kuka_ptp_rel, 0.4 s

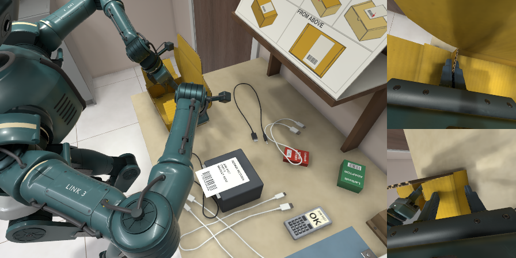R joints 98 52 -98 113 101 -50 59, 463 -92 84, 21 57 -80, 5 -82 -57, 53. L joints 105 35 -112 121 64 -73 95, 461 116 27, 47 2 -88, 5 -100 0, 2. Torso joints 265. Base. Camera 295 -613 624, 19 63 -75, 93 -37 -8

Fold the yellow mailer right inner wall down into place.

R: PTP_REL {A1 2.49, A2 -4.40, A3 -5.61, A4 2.84, A5 -12.83, A6 1.36, A7 11.81}
R: GRIP(43.4)
L: PTP_REL {A1 0.04, A2 0.05, A3 0.03, A4 -0.02, A5 0.08, A6 0.01, A7 -0.09}
L: GRIP(0.0)
